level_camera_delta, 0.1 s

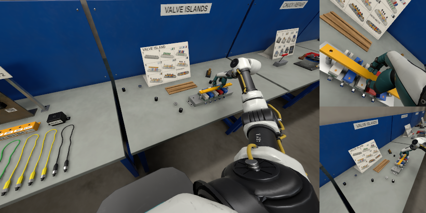R 410 462 606, 0 100 -1, -38 1 92, 17, tips 15 30 124, 23 62 125, 6 62 125, -10 43 56, -22 42 50. Base. Head -23 46. Camera 571, 1 74 67, 100 -1 0

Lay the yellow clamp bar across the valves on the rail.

R501502500500500500485t501516495i499493498m500492496r500500500l501499501
